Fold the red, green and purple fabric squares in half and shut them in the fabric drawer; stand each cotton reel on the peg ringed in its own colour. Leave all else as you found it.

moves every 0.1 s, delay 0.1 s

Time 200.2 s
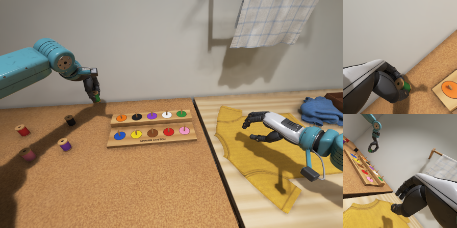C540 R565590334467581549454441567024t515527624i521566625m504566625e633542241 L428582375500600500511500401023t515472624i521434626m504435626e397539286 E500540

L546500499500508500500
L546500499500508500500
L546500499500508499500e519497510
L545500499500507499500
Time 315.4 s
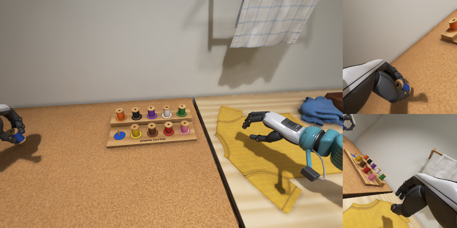C540 R565590334467581549454441567024t515527624i521566625m504566625e634542241 L386585327500600500523500403022t515472624i521437626m504434625e365542237 E500540

L547499514501507500500
L547499514501508500500t502487497
L548499514500508500500e511507532
L548499514500508500500e514505534
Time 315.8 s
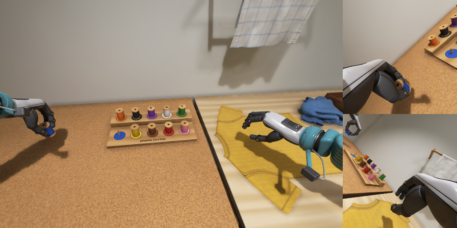C540 R565590334467581549454441567024t515527624i521566625m504566625e634542241 L406585333500600501512501401022t515472624i521437626m504434625e369546250 E500540

L548499514501507500500e516505534
L547499514501507500500e519505534
L547499514500508500500
L547499514500508501500
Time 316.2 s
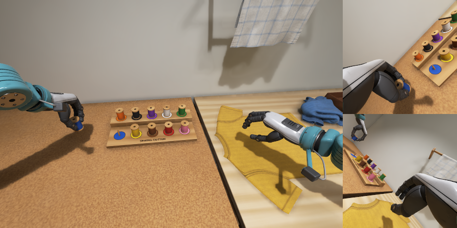C540 R565590334467581549454441567024t515527624i521566625m504566625e634542241 L427584339499600501501501400022t516472624i521436626m504434625e377548265 E500540

L548500514501508501500
L546500514501507500500
L534506510501505500500
L520512505501503500500
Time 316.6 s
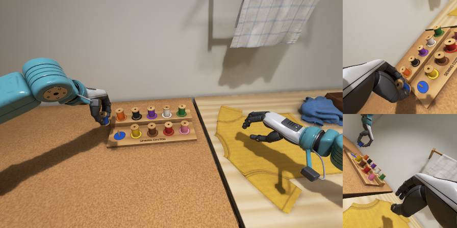C540 R565590334467581549454441567024t515527624i521566625m504566625e633542241 L446584345499600502490502401022t516472624i521436626m504434625e388551277 E500540

L509516502
L503516501
L501513500e499502499
L500509500
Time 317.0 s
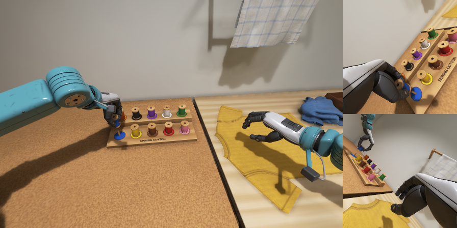C540 R565590334467581549454441567024t515527624i521566625m504566625e634542241 L450591346499600502488502401022t516472624i521436626m504434625e389553278 E500540

L499504500
hold
hold
L500500500
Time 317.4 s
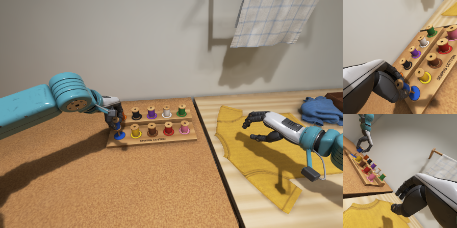C540 R565590334467581549454441567024t515527624i521566625m504566625e634542241 L450592346499600503488502401022t516472624i521436626m504434625e389553277 E500540

L500501500
L500502500
L500504500
L500507500
L500509500
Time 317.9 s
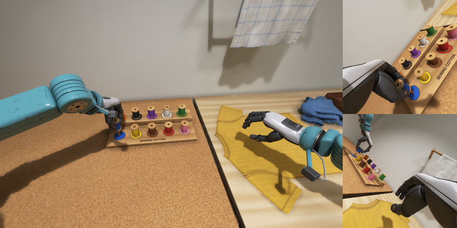C540 R565590334467581549454441567024t515527624i521566625m504566625e634542241 L450594346499600503488502401022t516472624i521436626m504434625e389554277 E500540

L500510500
L500510500
L500510500
L500510500
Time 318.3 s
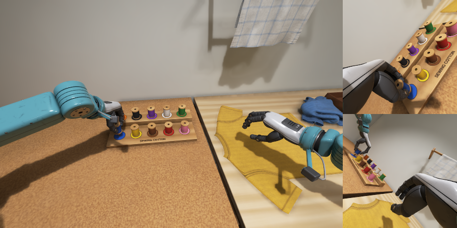C540 R565590334467581549454441567024t515527624i521566625m504566625e634542241 L450598346499600503488502401022t516472624i521436626m504434625e389556277 E500540

L500511500
L500510500
L500508500
L500506500
